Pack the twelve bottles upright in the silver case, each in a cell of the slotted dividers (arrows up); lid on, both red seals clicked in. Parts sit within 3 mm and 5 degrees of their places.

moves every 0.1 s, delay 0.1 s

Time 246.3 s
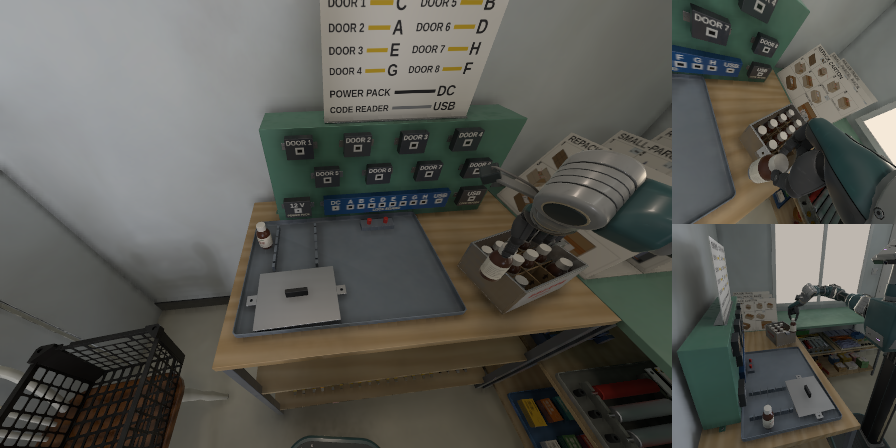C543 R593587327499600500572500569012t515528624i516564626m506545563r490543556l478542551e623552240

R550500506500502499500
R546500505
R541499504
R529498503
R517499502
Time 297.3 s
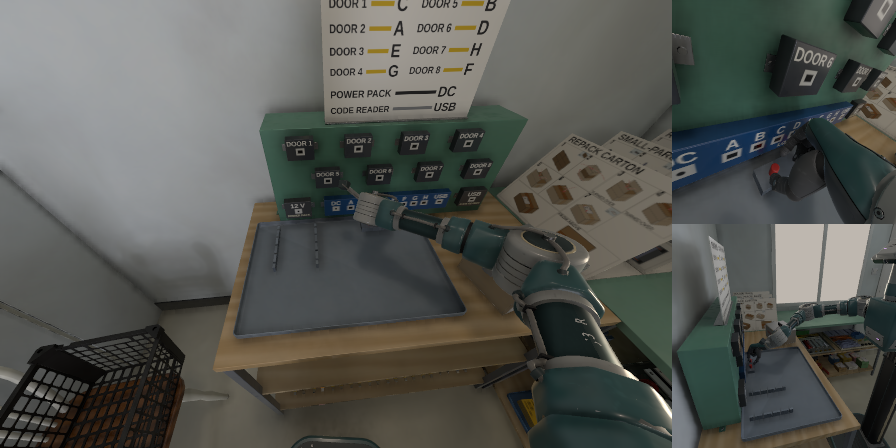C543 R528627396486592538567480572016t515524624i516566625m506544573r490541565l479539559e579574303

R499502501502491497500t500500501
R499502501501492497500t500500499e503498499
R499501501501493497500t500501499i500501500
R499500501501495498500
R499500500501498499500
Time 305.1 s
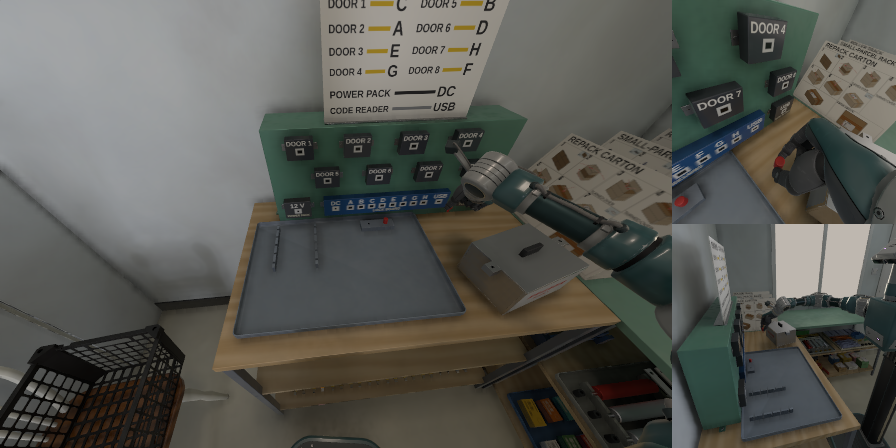C543 R587600376479591534585500553005t515532624i516558626m507544565r490542558l478541552e614561270

R550499481
R550499480500499500500
R549499480
R550499480500499500500
R549499481
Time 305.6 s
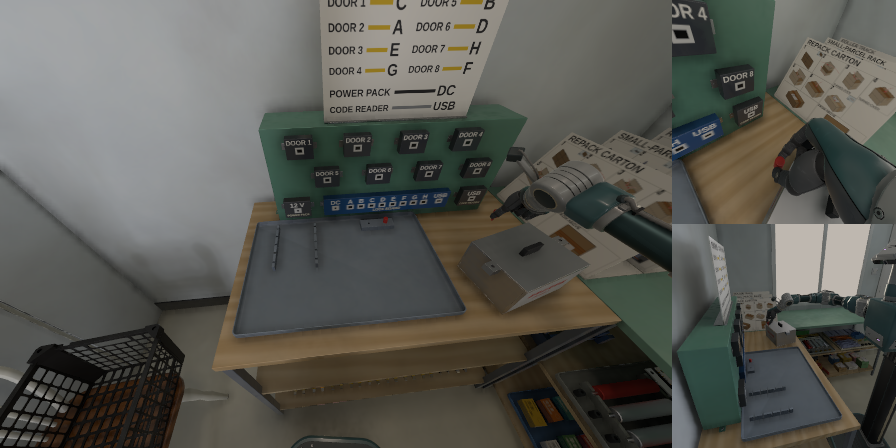C543 R615600366478591534583500555005t515532624i516558626m507544565r490542558l478541552e621560253

R550499481501499500500
R550499480
R550498480500499500500
R548498481500498499500t501507498
R545500482t501506499
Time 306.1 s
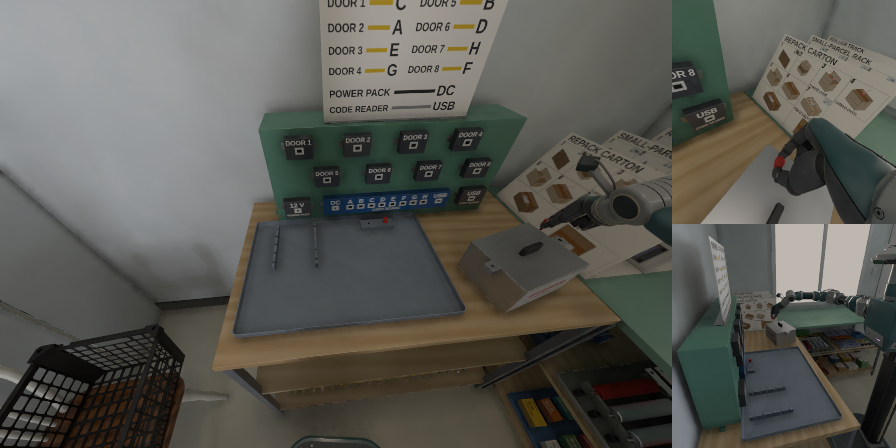C543 R643600356477591533582500557004t515532624i516558626m507544565r490542558l478541552e623559242

R540502484t501507498
R527504488500500500500t501506499r500500499
R514506493t501507498e501498500
R505505497e501497501
R501502498
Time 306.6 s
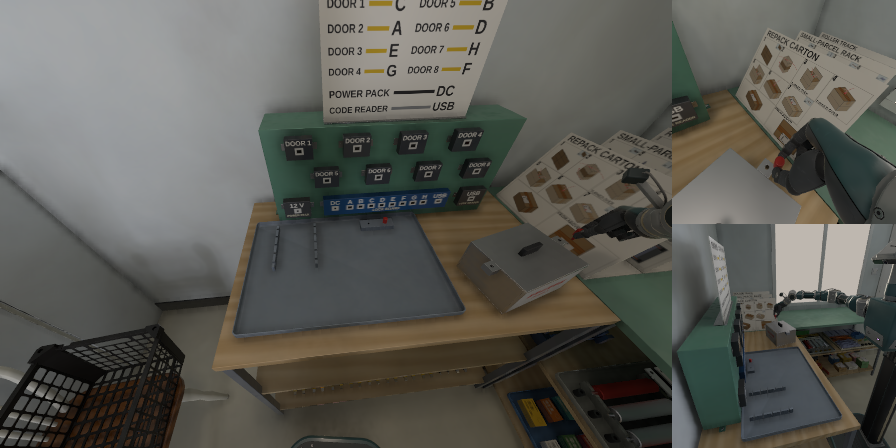C543 R656603351477591533582500558004t515532624i516558626m507544565r490542557l478541552e623558240

Rt501506499
hold
hold
R498499499500499500500
hold
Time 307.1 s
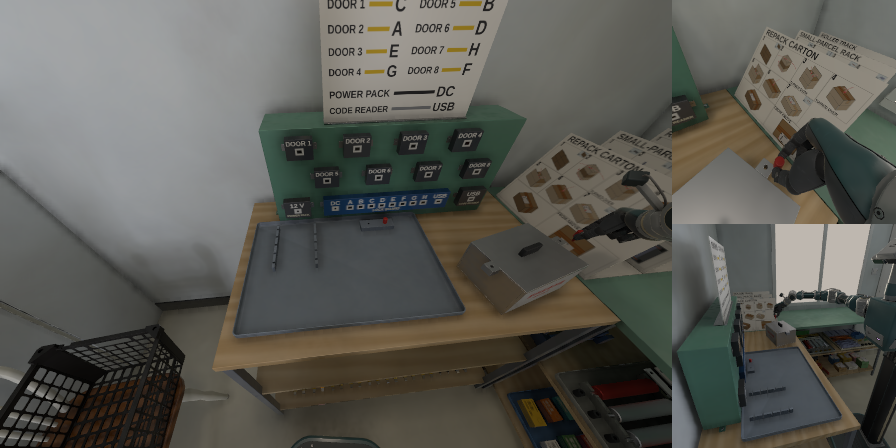C543 R656603351477591533581500558005t515531624i516558626m507544565r490542557l478541552e623558240

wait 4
R498499500
hold
hold
hold
R498499499
R497500501
R496501503
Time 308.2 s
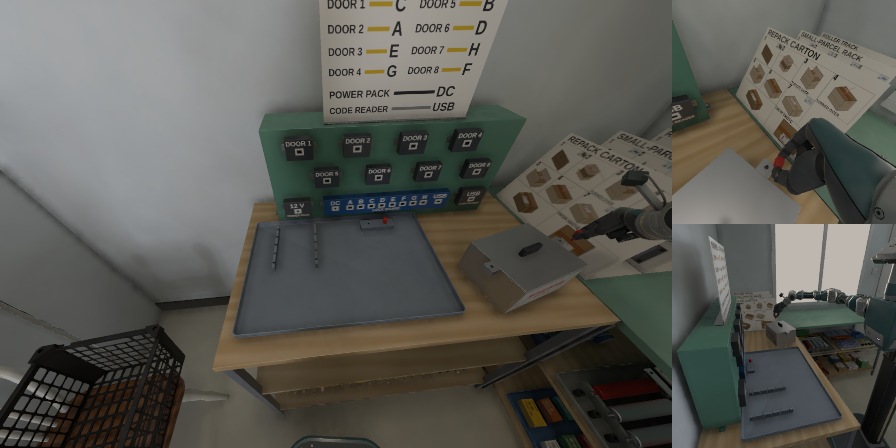C543 R656603351476591533581500558005t515531624i516558626m507544565r490542557l478541552e623558240

R496502504
R496501504
R496501503500500501500
R495501503
R496501503
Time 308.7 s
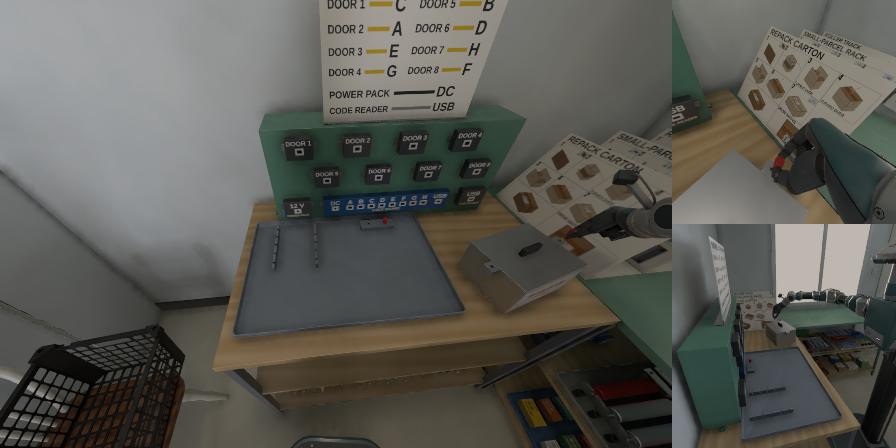C543 R654605354475591533581501558005t515531624i516558626m507544565r490542557l478541552e623559242

R496502503
R497502501
R498502500
R499502499
R499502499
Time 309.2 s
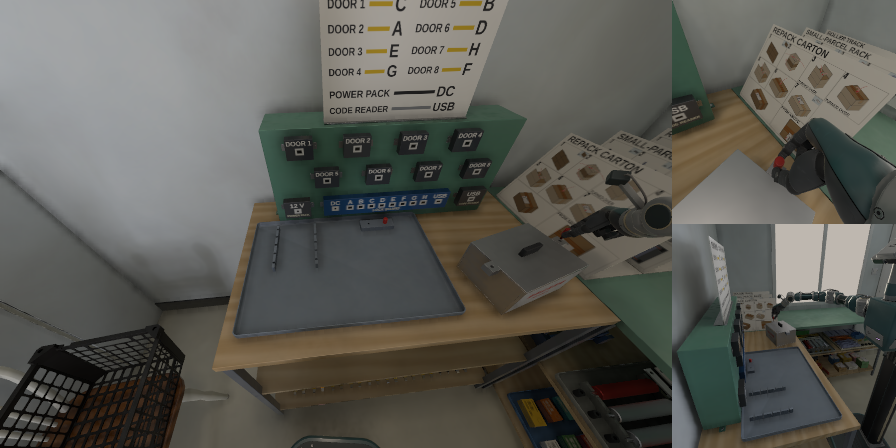C543 R653606355475591533581501558005t515531624i516558626m507544565r490542557l478541552e623559244

R498502499
R498501499
R498501499
R499501499
R499502499
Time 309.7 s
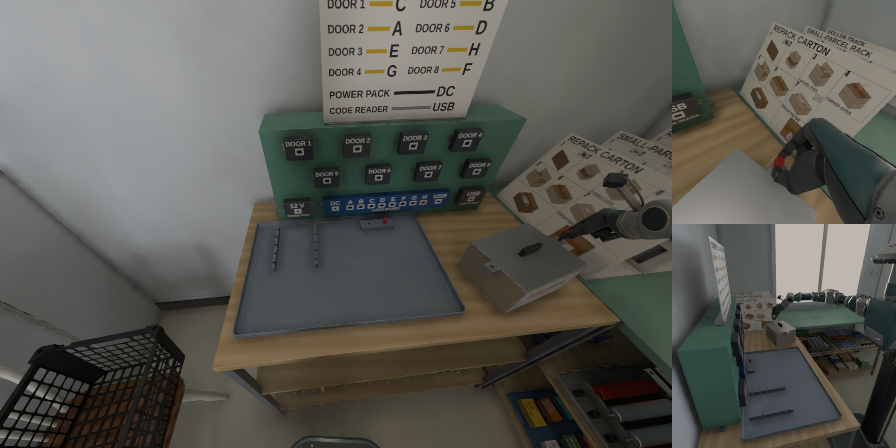C543 R653608355475591533581501558005t515531624i516558626m507544565r490542557l478541552e623559244

hold
R498501499
R498501499
R498502499
R499502499
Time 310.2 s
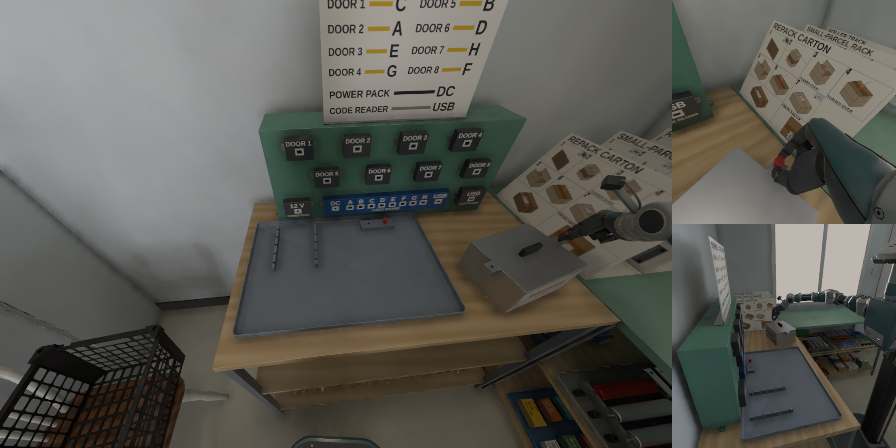C543 R653609356475591533581501558005t515532624i516558626m507544565r490542557l478541552e623560244

R499502498
R498502498
R498501499
hold
hold
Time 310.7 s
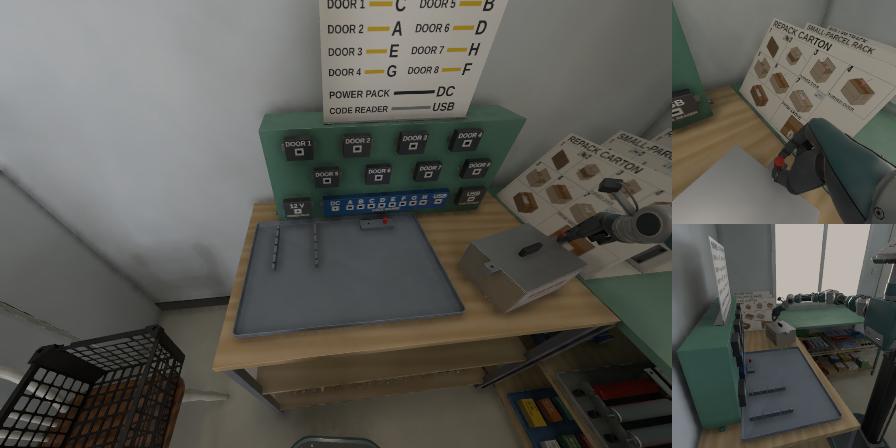C543 R653610355475591533581501558005t515532624i516558626m507544565r490542557l478541552e623560244

hold
Rt500504499i500497499
Rt501500500i500499500
Rt500499500i500501500
Rt500498500i500501500
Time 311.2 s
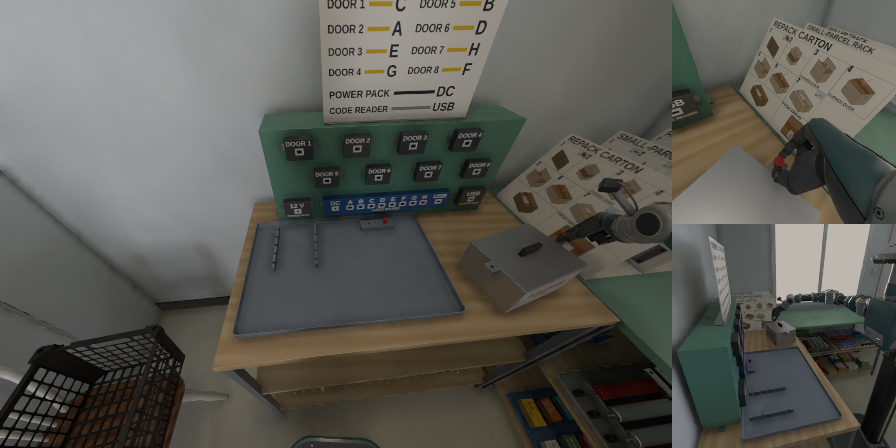C543 R653610355475591533581501558006t516531625i516559626m507544565r490542557l478541552e623560244

Rt500498500i500502500
Rt500497500i500503500
Rt500494500i499509499m500499503r500499502l500500502
Rt500496500m500498504r500499504
Rt500498500i500505500m500498504l501498504
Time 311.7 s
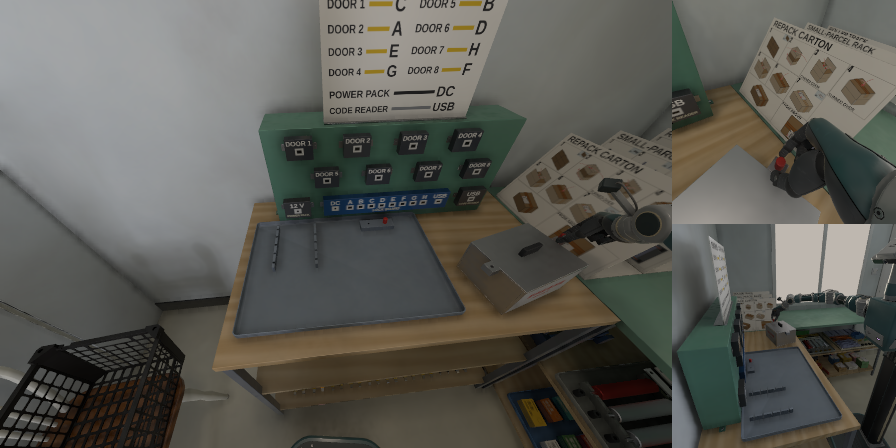C543 R653610355475591533581501558015t515525625i515567625m507543568r490541559l478541554e623560244

Ri500501500m500499504l500499503
Rr500500502
Rr500500502l500500502
R499495499t500501500m499501502r500500502
R499487499r500500502
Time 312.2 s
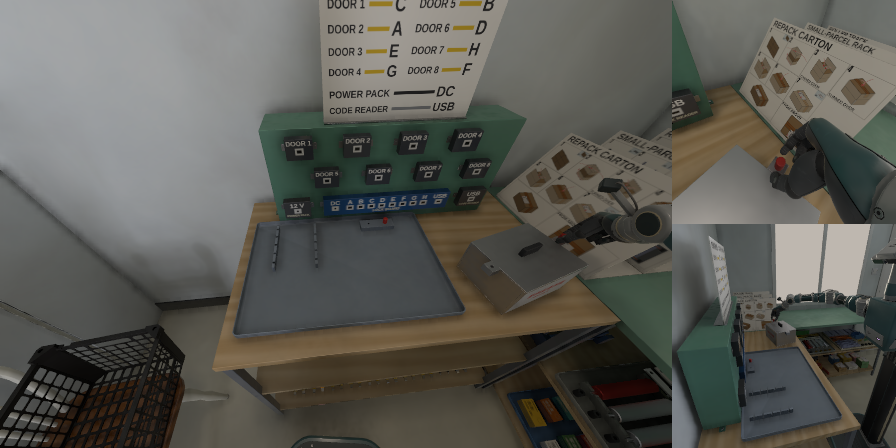C543 R653610356475591533581501558016t515525625i515569625m507542572r490541563l478540558e623560244

R499481499499500500500r500500502l501500501
R498480499499500499500m500501502
R499485501497500497500r500499501
R501493502493500495500r500499501l500499501
R502499505489500492500
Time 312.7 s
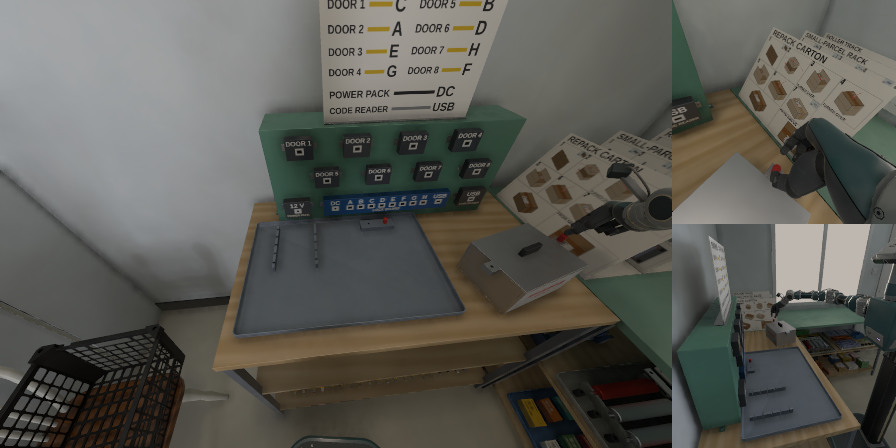C543 R654602356479594528581501558015t515526625i515569625m506543574r490540565l479540559e622559247

R503503507487500490500
R503503507486500489500
R503502506486500489500
R502503505489500491500
R501504503492500494500
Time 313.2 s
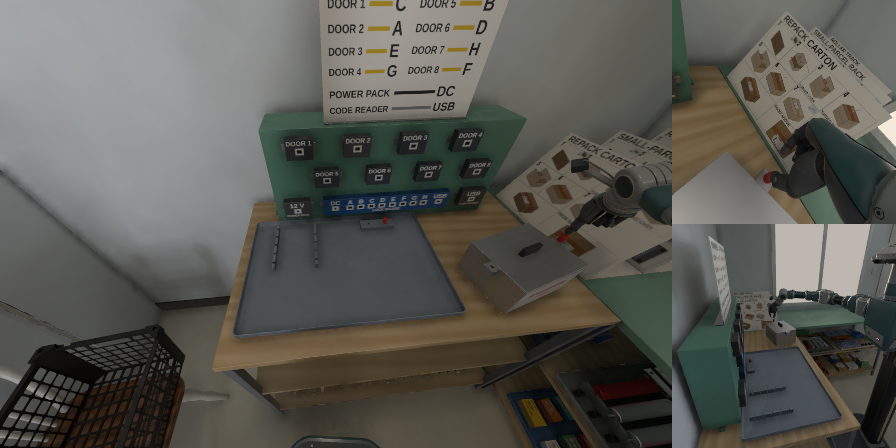C543 R657605359497600504581500558016t515526625i515569625m506543574r490540566l478539560e618559260

R500506500495500496500
R500508499
R499509499
R499513499
R500514499t499499500
